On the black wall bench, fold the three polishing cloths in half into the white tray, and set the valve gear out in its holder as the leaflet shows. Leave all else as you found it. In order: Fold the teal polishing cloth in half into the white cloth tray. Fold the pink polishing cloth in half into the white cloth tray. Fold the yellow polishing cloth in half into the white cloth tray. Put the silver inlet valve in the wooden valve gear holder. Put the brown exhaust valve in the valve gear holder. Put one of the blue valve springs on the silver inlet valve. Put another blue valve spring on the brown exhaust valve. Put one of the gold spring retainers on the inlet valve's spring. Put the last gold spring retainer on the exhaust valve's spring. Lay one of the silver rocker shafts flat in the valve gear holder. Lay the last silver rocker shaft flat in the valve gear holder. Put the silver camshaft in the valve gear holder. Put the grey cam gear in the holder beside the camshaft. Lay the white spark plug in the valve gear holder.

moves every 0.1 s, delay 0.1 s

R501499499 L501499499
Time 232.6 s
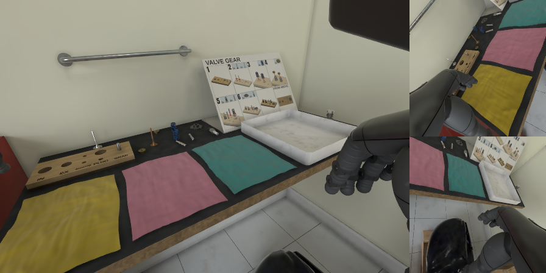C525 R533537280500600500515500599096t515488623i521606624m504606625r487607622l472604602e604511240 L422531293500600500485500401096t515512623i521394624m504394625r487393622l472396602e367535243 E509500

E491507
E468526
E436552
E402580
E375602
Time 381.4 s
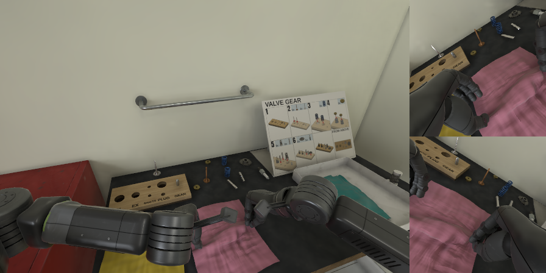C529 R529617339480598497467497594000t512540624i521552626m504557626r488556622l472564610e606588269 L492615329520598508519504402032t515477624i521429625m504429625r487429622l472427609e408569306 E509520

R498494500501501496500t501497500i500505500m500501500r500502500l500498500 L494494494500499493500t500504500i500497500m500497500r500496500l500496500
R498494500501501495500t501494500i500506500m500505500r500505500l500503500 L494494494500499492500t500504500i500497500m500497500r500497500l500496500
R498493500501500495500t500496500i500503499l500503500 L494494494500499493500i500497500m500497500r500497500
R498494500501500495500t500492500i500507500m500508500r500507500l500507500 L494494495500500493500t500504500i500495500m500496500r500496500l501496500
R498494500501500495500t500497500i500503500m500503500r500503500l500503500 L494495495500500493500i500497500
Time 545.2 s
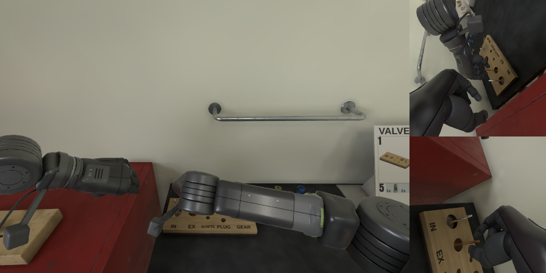C529 R488607350522593530442488580005t515532624i516562625m506543569r491541562l479540556e568569295 L449583337497582557400501494009t515470624i515436626m507456574r490460566l479461560e367559264 E509520

Rm500500502l500499502
Rm500500502r500500502l500500502
Rm500500502
Rm500501502r499500502
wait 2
R501491499t500499501
R502482498t500498501i500501500
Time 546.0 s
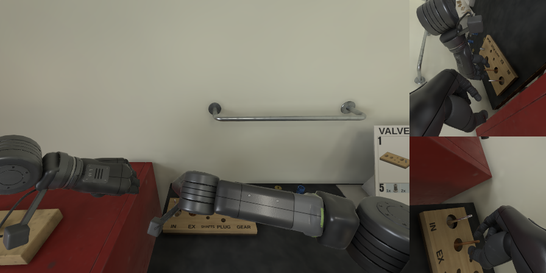C529 R488607350522593530442488580008t515531624i516563626m507543574r490540566l479539559e568569295 L449583337497582557400501494009t515470624i515436626m507456574r490460566l479461560e367559264 E509520

R504472497500500501500t500499500
R508470497498500502500t500499500i500502500e506483500
R520478499497501504500e518488497
R533488500495501506500t500498500i499502500
R541498500493501507500 L501499499500501501500
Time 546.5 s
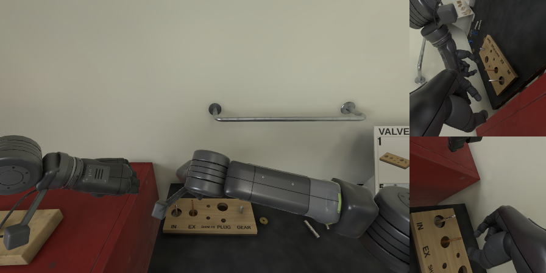C528 R493596350519594528443488581010t515529625i516565626m507543574r490540566l479539559e572563295 L449583337497582557400501494009t515470624i515436626m507456574r490460566l479461560e368559264 E509520

R544499501493501508500t500498500
R543500501493502508500i500501500
R543499501493502507500t500499500i500502500
R541499500493501507500t500499500
R543500500493501508500t500498500i500502500e532504481 L501499499
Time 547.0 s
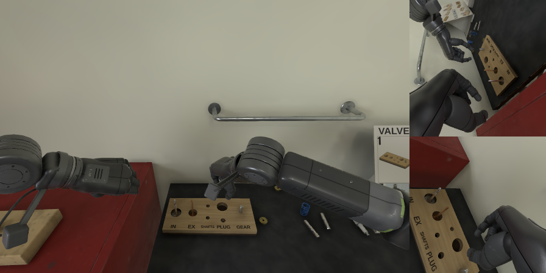C528 R513596350507598516446490584013t515527624i515567626m507543574r490540566l479539559e590567287 L449583337497582557400500495009t515470624i515436626m507456574r490460566l479461560e367559264 E509520

R543500501493501508500e531503480
R544500501493501508500t500498500
R543500501493501508500i500501500
R542500501493501508500i500502500
R542500500493502507500
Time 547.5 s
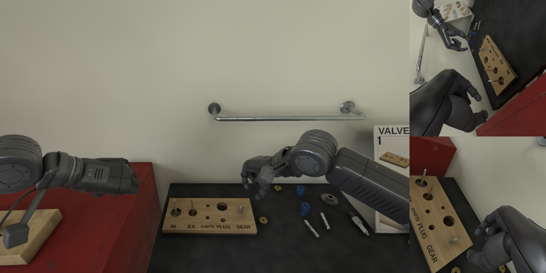C529 R533597350493600504449493585016t515525624i515569626m507543574r490540566l479539559e605569277 L449583337497582557400500495009t515470624i515436626m507456574r490460566l479461560e367559264 E509520

R543500501493502507500t501498500i500502500
R543500501493501508500
R544501501493501508500t500498500i500501500
R544500500493501508500e512500486
R542500500493501507500t500499500i500501500
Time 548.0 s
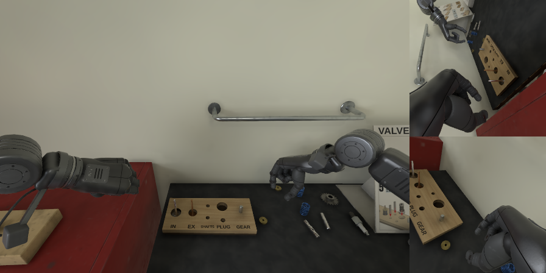C529 R553597350480598493451496587020t515523624i515571626m507543574r490540566l479539559e613571269 L449583337497582557400500495009t515470624i515436626m507456574r490460566l479461560e367559264 E509520

R541502501493501507500t500499500
R539506502494501507500
R532515504496501505500
R524523505
R516525505 L500499499
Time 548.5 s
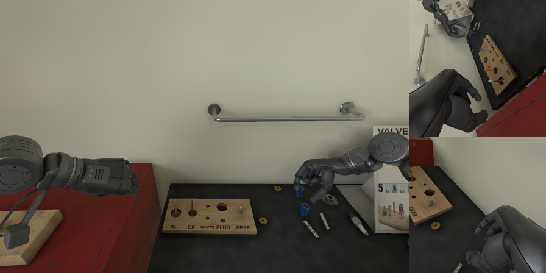C528 R571602351469594484453500588021t515522624i515572626m507543574r490540566l479539559e616573265 L449583337497582557400500495009t515470624i515436626m507456574r490460566l479461560e367559264 E509520

R511520503
R505511501
hold
hold
hold
hold
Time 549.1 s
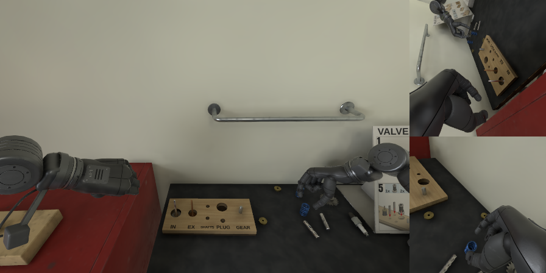C528 R575609352470594484453500588021t515522624i515572626m507543574r490540566l479539559e616576264 L449583337497582557400500495009t515470624i515436626m507456574r490460566l479461560e367559264 E509520

hold
hold
R499498499
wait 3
R501502500
R501505499
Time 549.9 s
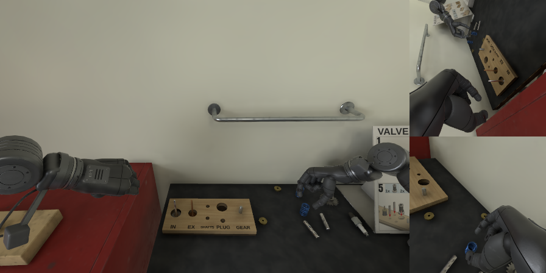C528 R575609352470594484453500588021t515522624i515572626m507543574r490540566l479539559e616576264 L449583337497582557400500495009t515470624i515436626m507456574r490460566l479461560e367559264 E509520

R500509499
R500511499
R500512499499500500500
R501512499
R501510499
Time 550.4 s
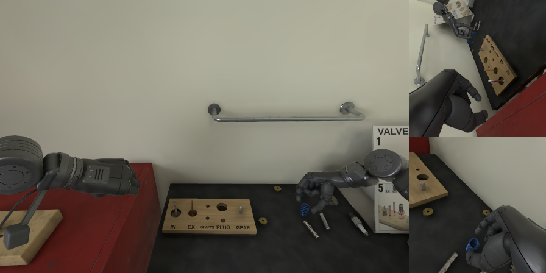C528 R575614352470594483453500588021t515522624i515572626m507543574r490540566l479539559e615578264 L449583337497582557400500495009t515470624i515436626m507456574r490460566l479461560e367559264 E509520

R501507499
R500503499
R500501499
hold
hold
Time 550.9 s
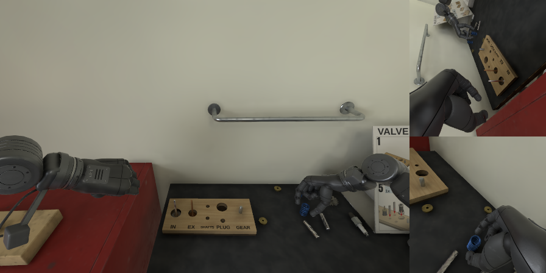C528 R575617352470594483453501588021t515522624i515572626m507543574r490540566l479539559e615580264 L449583337497582557400500495009t515470624i515436626m507456574r490460566l479461560e367559264 E509520

hold
Rt500505500i500495500
hold
Rt500505500i500494500
Rt500504500i500494500
Rt500504500
Rt500501499i500497499
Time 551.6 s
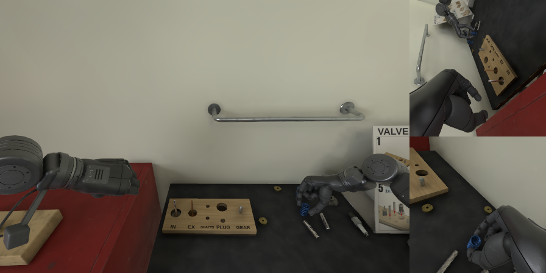C528 R575617352470594483453501588012t515528624i515565626m507543574r490540566l479539559e615580264 L449583337497582557400500495009t515470624i515436626m507456574r490460566l479461560e367559264 E509520

Rt500506499i500494498m500500498r500501498l500500499
Rm500500497r500500497l501500497
Rm500500497
Ri501495499m500500497r500500497
Rm500500497r500500497l500500498
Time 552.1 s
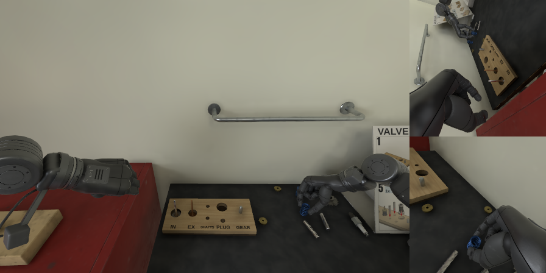C528 R575617352470594483453501588009t515530624i515562625m507544571r490540563l479539557e615580264 L449583337497582557400500495009t515470624i515436626m507456574r490460566l479461560e367559264 E509520

Rm500500497
hold
Rm500500498r500501498l500501499
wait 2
R499492499e502494500
R497485499
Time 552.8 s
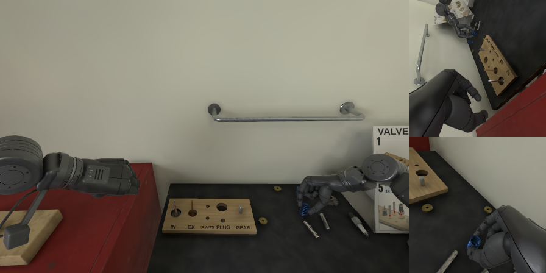C528 R575617352470594483453501588009t515529624i516562625m507544567r490541559l478540554e615580264 L449583337497582557400500495009t515470624i515436626m507456574r490460566l479461560e367559264 E509520

R495475498
R492469497
R492465497
R491466498
R487470498
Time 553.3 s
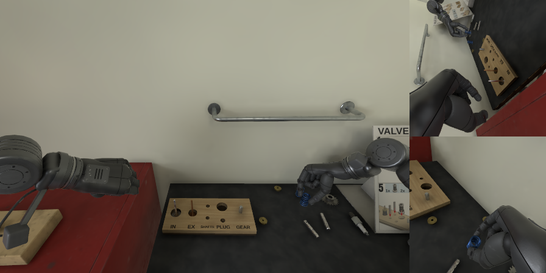C528 R572604352470594483453501588009t515529624i516562625m507544567r490541559l478540554e616575265 L449583337497582557400500495009t515470624i515436626m507456574r490460566l479461560e367559264 E509520

R482476498500499500500
R476484498500498500500
R471491498500497500500
R467496498500497500500e492497510
R466497499500497500500
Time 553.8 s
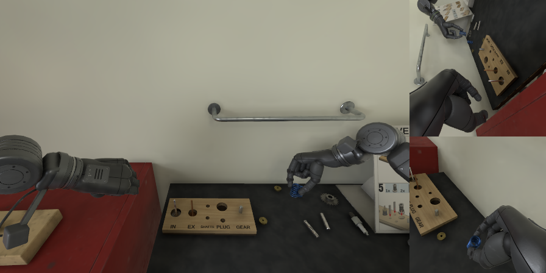C528 R561595351470594482450501587009t515529624i516562625m507544567r490541559l478540554e613571268 L449583337497582557400500495009t515470624i515436626m507456574r490460566l479461560e367559264 E509520

R465497499501497500500
R465497499501497501500
R466498498500497501500t501505499r500501499l501500499
R466498498500497500500
R466497499500497500500
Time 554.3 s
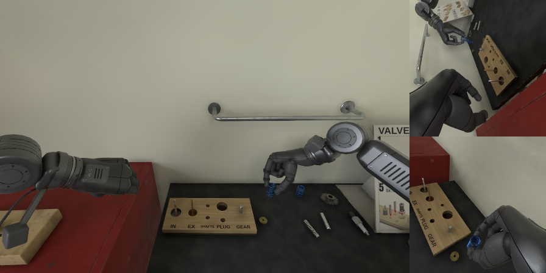C529 R544594351471594481446500584009t515529625i516562625m507544567r490541559l478540554e608571274 L449583337497582557400500495009t515470624i515436626m507456574r490460566l479461560e367559264 E509520

R465497499501497500500
R466498499500497500500
R466498498500497500500e483496513
R466498499500497500500
R466497498501497501500
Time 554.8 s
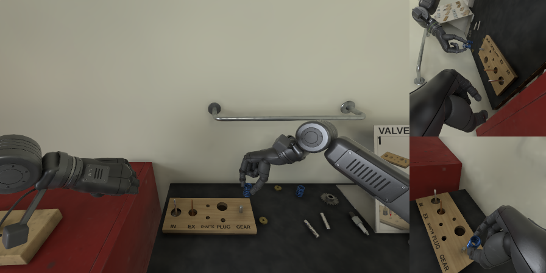C529 R527594351472594479442501581009t515529625i516562625m507544567r490541559l479540553e600570281 L449583337497582557400500495009t515470624i515436626m507456574r490460566l479461560e367559264 E509520

R466497498501497501500
R466497498501497500500
R466498499500497500500
R466498499500497500500
R466498499
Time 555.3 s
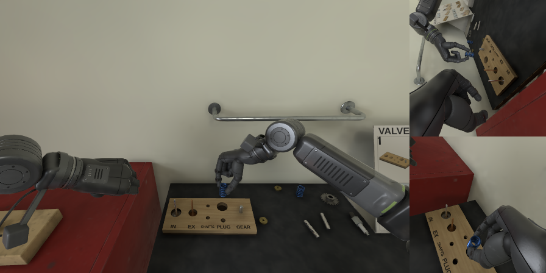C529 R509593351473594478437500578009t515529625i516562625m507544567r490541559l479540553e590569287 L449583337497582557400500495009t515470624i515436626m507456574r490460566l479461560e367559264 E509520

R466497498501498500500e476494511
R466497498501497500500e475494510
R466497498501496501500e473495510
R466499499500497500500
R467500499500498500500
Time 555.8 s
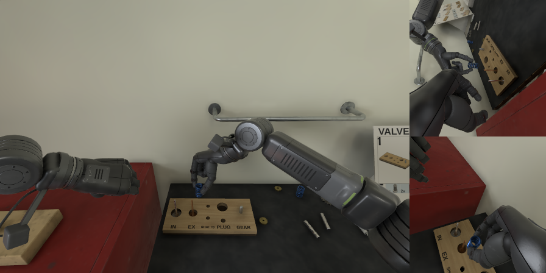C528 R492593351474594478433500575009t515529625i516562625m507544567r490541559l479540553e578568292 L449583337497582557400500495009t515470624i515436626m507456574r490460566l479461560e367559264 E509520

R467503499t501506498i500496499
R469507499
R474508499
R482506499
R490503499
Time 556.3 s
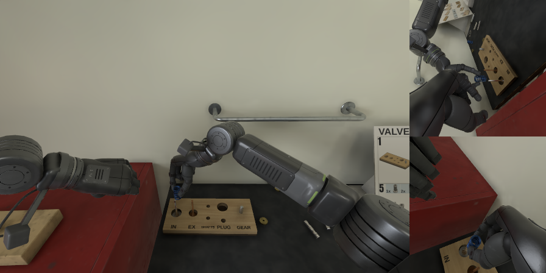C528 R477596351475594477432500574008t516530624i515563625m507544567r490541559l479540553e565568295 L449583337497582557400500495009t515470624i515436626m507456574r490460566l479461560e368559264 E509520

hold
hold
hold
hold
R501499499500499500500
R502499498
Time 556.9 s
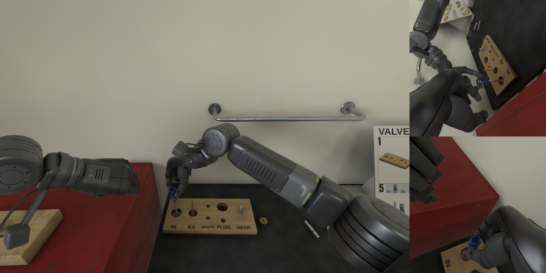C528 R475597352475594477433500574008t516530624i515563625m507544567r490541559l479540553e563568296 L449583337497582557400500495009t515470624i515436626m507456574r490460566l479461560e368559264 E509520

hold
hold
hold
R501501499
R501504499
R501508499
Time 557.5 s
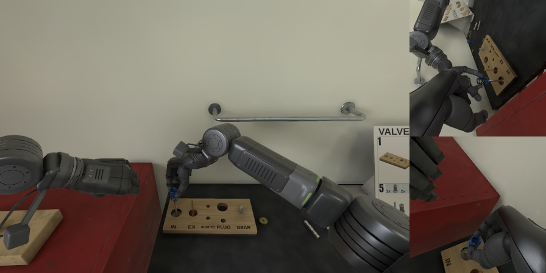C528 R476597351475594477432500573008t516530624i515563625m507544567r490541559l479540553e563568296 L449583337497582557400500495009t515470624i515436626m507456574r490460566l479461560e368559264 E509520

R501510499
R500511499
R500511499
R501511498
R501511498
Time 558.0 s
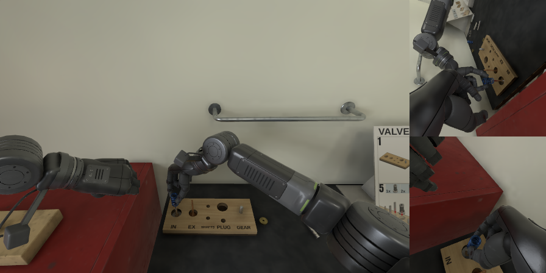C528 R476603351475594477432500573008t516530624i515563625m507544567r490541559l479540553e563571295 L449583337497582557400500495009t515470624i515436626m507456574r490460566l479461560e367559264 E509520

R501511499e501504499
R500511499
R501509499
R501506499
Rt500504499i501494498
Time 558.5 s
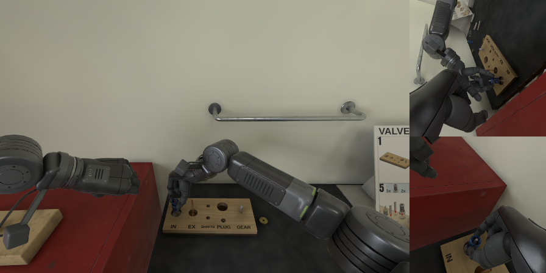C529 R476608351475594477432500573008t516530624i515563625m507544567r490541559l479540553e564574295 L449583337497582557400500495009t515470624i515436626m507456574r490460566l479461560e368559264 E509520

R501500499
hold
hold
hold
R501500499i501496499
R501502499
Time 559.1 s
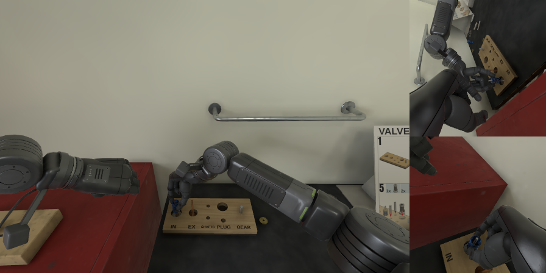C528 R476609351475594477432500573009t515530624i515562625m507544567r490541559l479540553e564574294 L449583337497582557400500495009t515470624i515436626m507456574r490460566l479461560e367559264 E509520

R501504499
R500504499
R500504498
R500503498
R501503499
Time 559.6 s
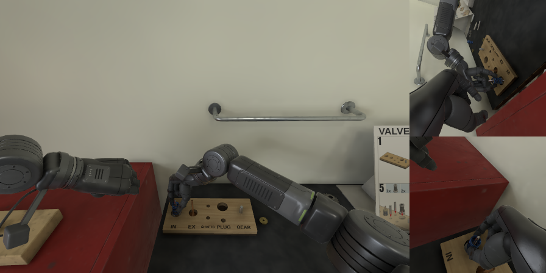C529 R475611351475594477432500573009t515530624i516562625m507544567r490541559l479540553e564576294 L449583337497582557400500495009t515470624i515436626m507456574r490460566l479461560e368559264 E509520

R501503499
R501504499
R501503498
R501502499
hold
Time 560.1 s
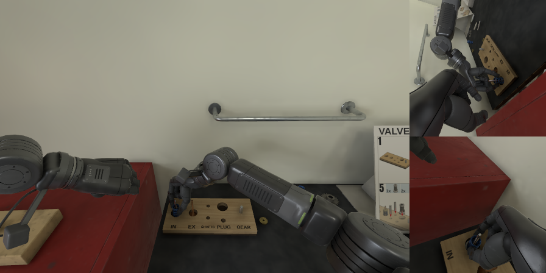C529 R476614351475594477432500573009t515530624i516562625m507544567r490541559l479540553e564577294 L449583337497582557400500495009t515470624i515436626m507456574r490460566l479461560e368559264 E509520

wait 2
Rt500503500i500498500
Rt499500500i500499500
Rt500499500i500501500
Rt500498500i500501500
Rt500498500i500502500
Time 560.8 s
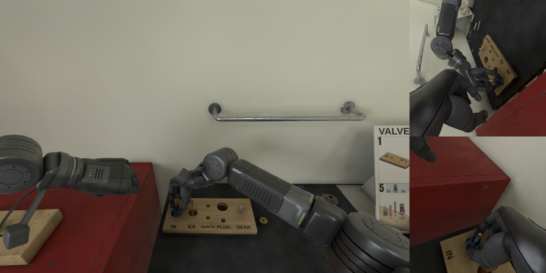C528 R476614351475594477432500573010t515528624i516563625m507544567r490541559l479540553e564577294 L449583337497582557400500495009t515470624i515436626m507456574r490460566l479461560e368559264 E509520

Rt500497500i500503500
Rt501495500i500506500m500500502r500500502l500500502
Rt500496500r500500503l500500503
Ri499504500m499500506r500500504l500500503
Rr500500503l500500503
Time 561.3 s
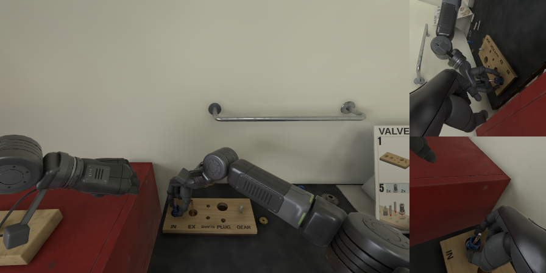C528 R476614351475594477432500573018t515524624i516569625m507544568r490541560l478540555e564577294 L449583337497582557400500495009t515470624i515436626m507456574r490460566l479461560e368559264 E509520

Rm500500504
Rm500500502r500500502
Rr500500502l500500501
Rm500500501
Rr500499501l500499501
R501497499r500499501
R501490499l501499501
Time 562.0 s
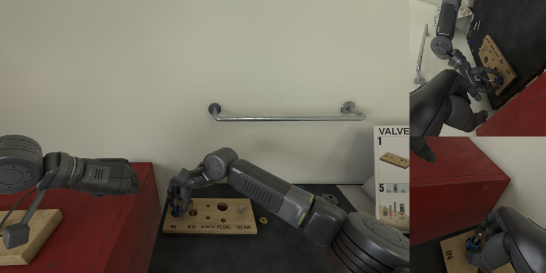C528 R476614351475594477432500573020t515523624i515571625m506543574r490541565l478540559e564577294 L449583337497582557400500495009t515470624i515436626m507456574r490460566l479461560e368559264 E509520

R501481499
R500469498
R502462498
R509463500500502500500
R519472501500504500500e515484500
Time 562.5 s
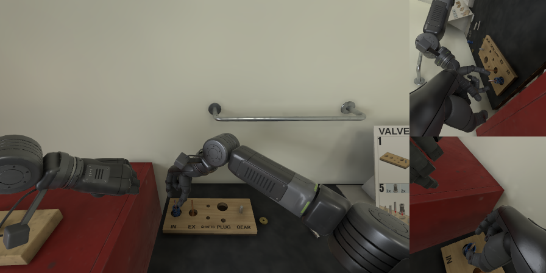C528 R476602351475594477432500573020t515523624i515571625m506543574r490540566l479539560e564572295 L449583337497582557400500495009t515470624i515436626m507456574r490460566l479461560e368559264 E509520

R531484503500507501500e526491497
R539494504500508501500
R544499505500509500500
R545499504500510500500
R545499504500510500500
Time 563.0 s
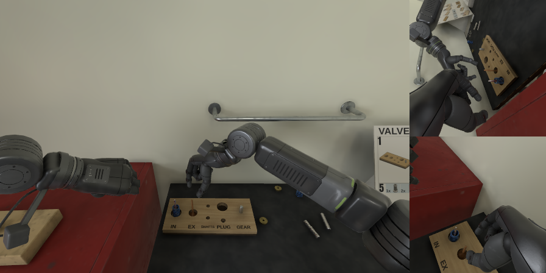C529 R492596353472594481442499581020t515523624i515571625m506543574r490540566l479539560e576569293 L449583337497582557400500495009t515470624i515436626m507456574r490460566l479461560e367559264 E509520

R545499504500510500500
R544499504500509500500
R545499505500509500500e528498487
R544499504500509500500e527497486
R544499504500510500500
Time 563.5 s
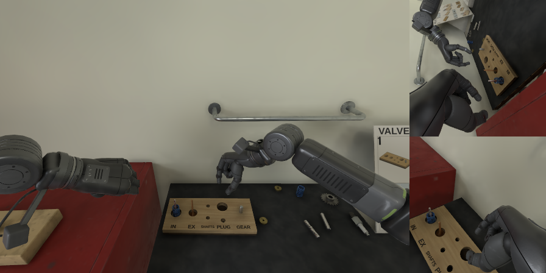C529 R514596356469594486456499590020t515523624i515571625m506543574r490540566l479539560e592570286 L449583337497582557400500495009t515470624i515436626m507456574r490460566l479461560e367558264 E509520

R544499504500510500500
R545500505500510500500
R544499504500510500500
R544499504499509500500
R545499504500509500500
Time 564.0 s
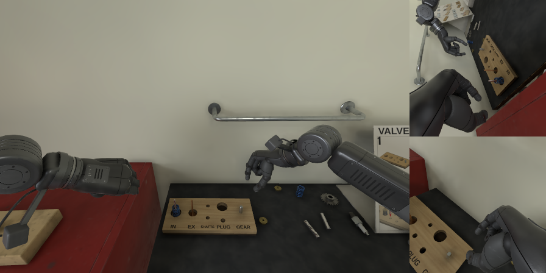C528 R535596358467594491472499596020t515523624i515571625m506543574r490540566l479539560e603570278 L449583337497582557400500495009t515470624i515436626m507456574r490460566l479461560e367559264 E509520

R545499505500510500500e517496486
R544499504500510500500
R544499504500510499500
R544499504500509500500
R544499505500509500500
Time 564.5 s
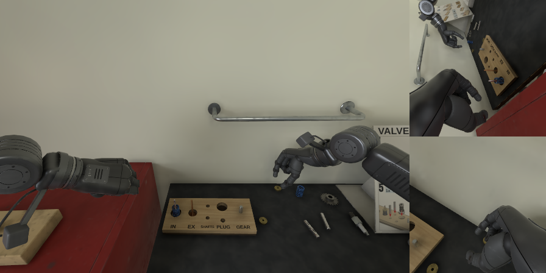C528 R557597361466594496488500599020t515523624i515571625m506543574r490540566l479539560e611569271 L449583337497582557400500495009t515470624i515436626m507456574r490460566l479461560e367559264 E509520

R542503506500509500500
R537509508500507500500
R531518512500504500500
R525525515
R518526514
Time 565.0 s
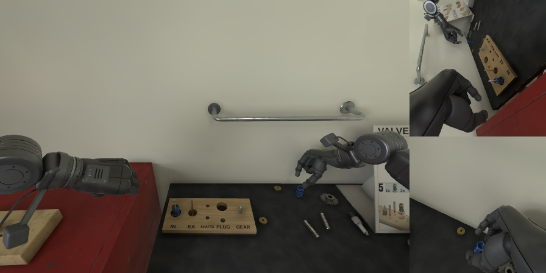C528 R575601366465594500500500600020t515523624i515571625m506543574r490540566l479539560e615570267 L449583337497582557400500495009t515470624i515436626m507456574r490460566l479461560e367559264 E509520

R512519510e495504504
R507509505
hold
R500499499
hold
